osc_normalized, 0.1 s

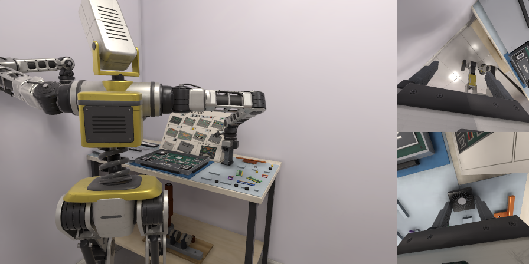R 339 -502 23, 0 0 -100, 81 -59 0, 54. L 371 290 294, 0 0 -100, 0 -100 0, 110. Base. Camera -816 -156 427, 97 -15 -20, -15 -99 3

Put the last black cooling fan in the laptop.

[0.003, 0.001, 0.000, 0.000, 0.000, 0.000, 0.22, 0.000, 0.000, 0.000, 0.000, 0.000, 0.000, -1.00, 0.000, 0.000, 0.000]
